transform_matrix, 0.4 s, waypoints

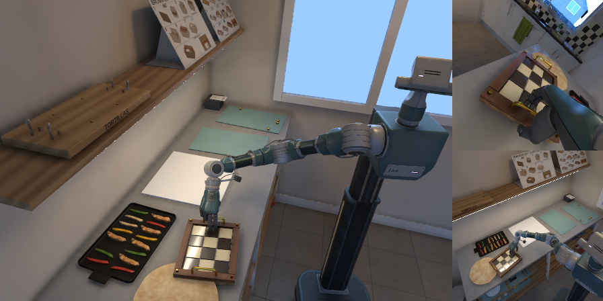R 131 -673 44, 1 2 -100, 100 -5 1, 36, tips 15 22 125, 24 74 125, 6 71 124, -10 40 62, -22 39 56. Base. Camera 1097 -594 1009, -84 -4 -53, -7 100 3
matrix: 0.050 0.999 0.007 0.131 0.998 -0.050 0.023 -0.673 0.023 0.006 -1.000 0.044; gripper: 0.036; thumb: 0.015 0.022 0.125; index: 0.024 0.074 0.125; middle: 0.006 0.071 0.124; ring: -0.010 0.040 0.062; little: -0.022 0.039 0.056
base: 0.000 0.000 0.000

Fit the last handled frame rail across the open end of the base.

matrix: 0.064 0.998 0.003 0.129 0.998 -0.064 0.016 -0.672 0.017 0.002 -1.000 0.067; gripper: 0.034; index: 0.024 0.071 0.125; middle: 0.006 0.072 0.125; ring: -0.010 0.040 0.066; little: -0.021 0.039 0.059
base: 0.000 0.000 0.001
